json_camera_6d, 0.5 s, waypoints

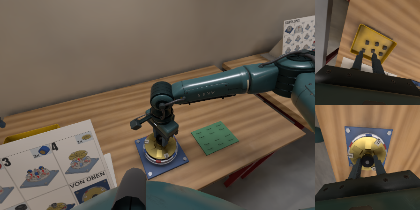R 12 123 539, 0 71 71, -63 -55 55, 35. L -548 71 494, -1 69 72, 83 -40 39, 26. Base. Head -8 45. Camera 568, 0 -70 -71
{"right": {"position": [0.012, 0.123, 0.539], "rotation": [-0.773, 0.448, -0.449, -0.634, -0.546, 0.547], "gripper": 0.035}, "left": {"position": [-0.548, 0.071, 0.494], "rotation": [-0.555, -0.601, 0.574, 0.832, -0.396, 0.390], "gripper": 0.026}, "base": [0.000, 0.000, 0.000], "head": [-0.136, 0.789]}

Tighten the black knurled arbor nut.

{"right": {"position": [0.012, 0.123, 0.539], "rotation": [-0.808, 0.417, -0.417, -0.589, -0.570, 0.572], "gripper": 0.050}, "left": {"position": [-0.548, 0.072, 0.494], "rotation": [-0.555, -0.601, 0.574, 0.832, -0.396, 0.389], "gripper": 0.026}, "base": [0.000, 0.000, 0.000], "head": [-0.135, 0.789]}
